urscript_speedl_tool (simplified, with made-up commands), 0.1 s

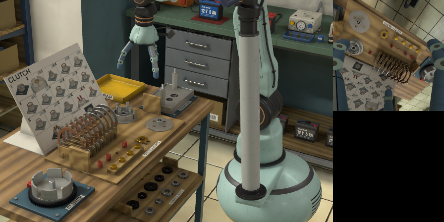R -56 727 1747, 0 100 0, -48 0 -88, 142, tips 0 -82 147, 71 41 147, -71 41 147. Base. Camera 1049, 1 46 89, 100 -3 0

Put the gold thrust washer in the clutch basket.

speedl(in_tool([-0.003, -0.004, 0.029, 0.00, 0.00, -0.13]), a=5)
rq_move(0)
set_thumb([0.000, 0.040, 0.000])
set_index([-0.035, -0.020, 0.000])
set_middle([0.035, -0.020, 0.000])
set_base([0.000, 0.000, 0.00])
